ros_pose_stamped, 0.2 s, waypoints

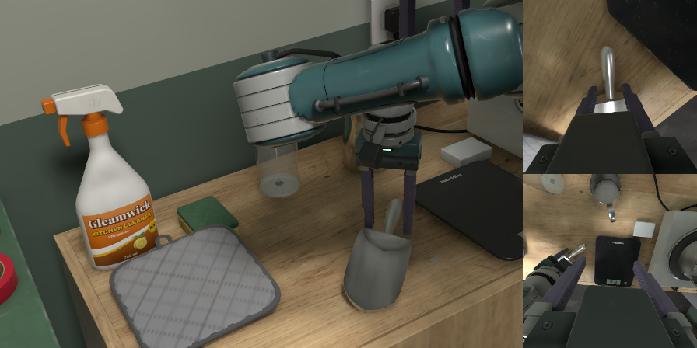R 348 24 239, 0 0 -100, 0 -100 0, 80. L 273 160 38, 0 0 -100, -73 -68 0, 42. Camera -357 645 593, 78 -37 -51, -47 -88 -9
right_pose: {position: {x: 0.3479, y: 0.0236, z: 0.2392}, orientation: {x: 1.000, y: 0.000, z: 0.000, w: 0.000}}
right_gripper: {position: 0.0800}
left_pose: {position: {x: 0.2728, y: 0.1601, z: 0.0383}, orientation: {x: 0.916, y: -0.401, z: 0.000, w: 0.001}}
left_gripper: {position: 0.0420}

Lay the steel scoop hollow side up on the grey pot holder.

left_pose: {position: {x: 0.2728, y: 0.1602, z: 0.0223}, orientation: {x: 0.916, y: -0.400, z: 0.001, w: 0.001}}
